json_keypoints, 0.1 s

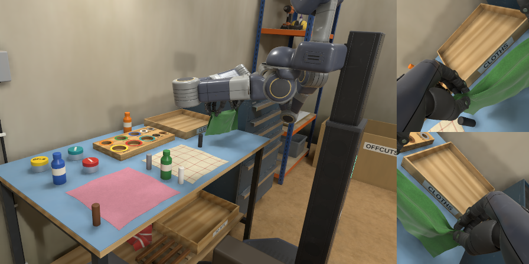R 416 -148 151, 7 0 -100, 98 21 7, 0, tips 17 40 124, 21 54 126, 4 51 125, -12 47 121, -28 49 110. L 413 34 152, 8 0 -100, -97 21 -8, 3, tips 15 -46 122, 21 -61 125, 4 -67 125, -13 -61 122, -27 -62 110. Base. Camera -238 1110 501, 54 -78 -33, -81 -59 7
{"right": {"points": [406.9, -148.1, 270.2, 405.8, -150.1, 149.9, 425.3, -146.0, 151.3], "thumb": [16.9, 40.2, 123.6], "index": [21.3, 54.2, 126.3], "middle": [3.5, 51.1, 125.4], "ring": [-12.5, 46.8, 121.4], "little": [-27.5, 49.2, 109.5]}, "left": {"points": [403.2, 34.5, 271.6, 401.5, 36.9, 151.1, 423.6, 32.0, 152.9], "thumb": [15.0, -46.3, 122.4], "index": [21.1, -61.0, 124.8], "middle": [3.9, -66.8, 124.6], "ring": [-12.7, -60.7, 121.7], "little": [-27.2, -62.1, 109.6]}, "base": [0.0, 0.0, 0.000]}

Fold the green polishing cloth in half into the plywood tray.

{"right": {"points": [422.4, -150.7, 280.3, 426.1, -152.9, 160.0, 445.5, -148.8, 162.1], "thumb": [20.8, 77.1, 102.6], "index": [19.1, 30.0, 113.9], "middle": [4.6, 39.8, 118.4], "ring": [-12.5, 46.7, 121.4]}, "left": {"points": [419.7, 31.2, 280.4, 423.5, 33.8, 160.1, 442.9, 29.5, 162.3], "thumb": [15.6, -50.5, 120.8], "index": [21.2, -56.9, 124.3], "middle": [3.8, -67.4, 124.8], "ring": [-12.6, -61.5, 121.7], "little": [-27.1, -62.1, 109.6]}}
